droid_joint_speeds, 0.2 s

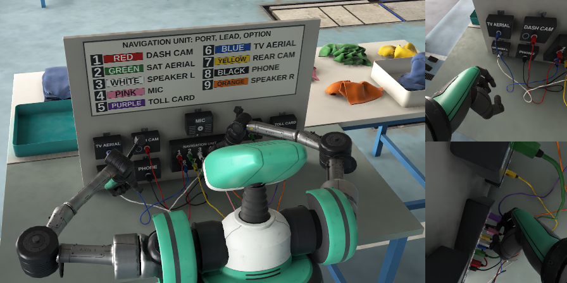R joints 107 31 -100 78 -83 64 -28, 646 -48 128, 34 76 -56, -5 -58 -82, 1, tips 17 35 106, 18 57 108, 6 45 62, -10 43 55, -22 42 51. L joints 120 84 -98 131 -102 75 -84, 460 247 190, 6 -48 -88, -78 -57 26, 12, tips 17 -28 106, 18 -66 108, 6 -44 74, -10 -40 66, -21 -39 59. Torso joints 204. Base. Camera -833 367 1272, 79 -23 -57, -25 -97 3

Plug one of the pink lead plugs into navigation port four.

[-0.01, -0.06, 0.01, -0.10, 0.02, 0.01, -0.05, 1.00, -0.001, -0.005, 0.001, -0.005, 0.000, 0.001, 0.000, 0.000, 0.000, 0.000, 0.000, 0.000, 0.000, 0.000, 0.000, 0.00, 0.00, 0.00, -0.01, 0.00, 0.00, 0.00, 0.88, 0.000, 0.000, 0.000, 0.000, 0.000, 0.000, 0.000, 0.000, 0.000, 0.000, 0.000, 0.000, 0.000, 0.000, 0.000, 0.000, 0.000, 0.000, 0.00]
